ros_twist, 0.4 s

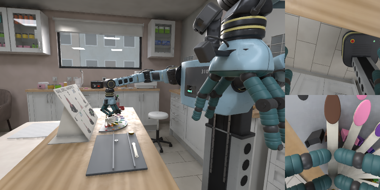R 412 -504 51, 0 0 -100, -67 74 0, 2, tips 19 -9 109, 19 10 109, -19 10 109, -19 -9 108. L 392 349 256, 0 0 -100, 0 -100 0, 112, tips 19 66 131, 19 -66 131, -19 -66 131, -19 66 131. Base. Camera 640 509 336, -42 -90 -13, -91 42 1

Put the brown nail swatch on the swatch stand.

right_twist: {linear: {x: -0.001, y: -0.001, z: -0.026}, angular: {x: 0.00, y: 0.00, z: 0.00}}
right_gripper: {position: 0.000}
right_thumb: {thumb_x: 0.000, thumb_y: -0.003, thumb_z: 0.002}
right_index: {index_x: 0.000, index_y: 0.007, index_z: 0.006}
right_middle: {middle_x: 0.000, middle_y: 0.003, middle_z: 0.005}
right_ring: {ring_x: 0.000, ring_y: -0.007, ring_z: 0.006}
left_twist: {linear: {x: 0.000, y: 0.000, z: 0.000}, angular: {x: 0.00, y: 0.00, z: 0.00}}
left_gripper: {position: 0.112}
left_thumb: {thumb_x: 0.000, thumb_y: 0.000, thumb_z: 0.000}
left_index: {index_x: 0.000, index_y: 0.000, index_z: 0.000}
left_middle: {middle_x: 0.000, middle_y: 0.000, middle_z: 0.000}
left_ring: {ring_x: 0.000, ring_y: 0.000, ring_z: 0.000}
cmd_vel: {linear: {x: 0.000, y: 0.000}, angular: {z: 0.000}}
